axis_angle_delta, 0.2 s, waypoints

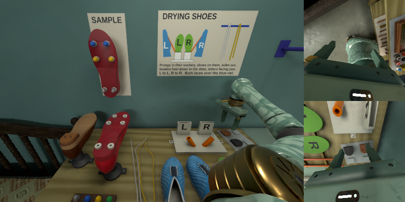R 138 -745 885, 0 2 -100, 73 -68 -1, 65. L 313 177 724, 0 0 -100, 0 -100 0, 110. Base. Head -55 25. Camera 180 -75 1269, 52 -74 -42, -82 -57 0

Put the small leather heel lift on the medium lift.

right position: -1.6 -3.9 -3.5; rotation: -0.87 0.48 -0.08 0.8
left position: 0.1 0.0 0.0
base: 0.0 0.0 0.0
